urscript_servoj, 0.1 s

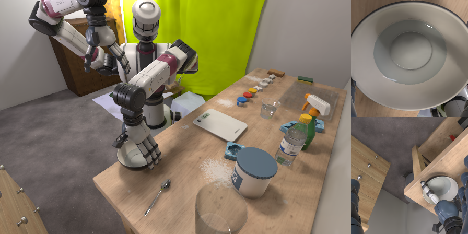R joints 168 27 74 88 -42 -103 -30, 511 -120 303, 0 0 -100, 0 100 0, 126, tips 0 -75 145, 23 74 147, 0 74 147, -23 74 147. L joints 142 -10 38 45 -29 -79 91, 721 -7 63, -1 0 -100, -56 -83 1, 126, tips 0 85 139, 23 -74 146, 0 -78 144, -23 -76 146. Torso joints 91. Camera 1181 98 554, -81 5 -59, 5 100 1
servoj([2.9276, 0.4753, 1.2974, 1.5389, -0.7377, -1.8008, -0.5268]) # right
rq_move(0) # right
set_thumb([0.000, -0.075, 0.145]) # right
set_index([0.023, 0.074, 0.147]) # right
set_middle([0.000, 0.074, 0.147]) # right
set_ring([-0.023, 0.074, 0.147]) # right
servoj([2.4805, -0.1771, 0.6708, 0.7908, -0.4983, -1.3855, 1.5822]) # left
rq_move(0) # left
set_thumb([0.000, 0.085, 0.139]) # left
set_index([0.023, -0.074, 0.146]) # left
set_middle([0.000, -0.078, 0.144]) # left
set_ring([-0.023, -0.076, 0.146]) # left
set_torso([0.091])

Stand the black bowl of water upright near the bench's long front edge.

servoj([2.9272, 0.4753, 1.2973, 1.5398, -0.7376, -1.8002, -0.5264]) # right
servoj([2.4795, -0.1768, 0.6707, 0.7907, -0.4980, -1.3847, 1.5815]) # left
set_thumb([0.000, 0.078, 0.143]) # left
set_index([0.023, -0.070, 0.148]) # left
set_middle([0.000, -0.074, 0.146]) # left
set_ring([-0.023, -0.072, 0.148]) # left
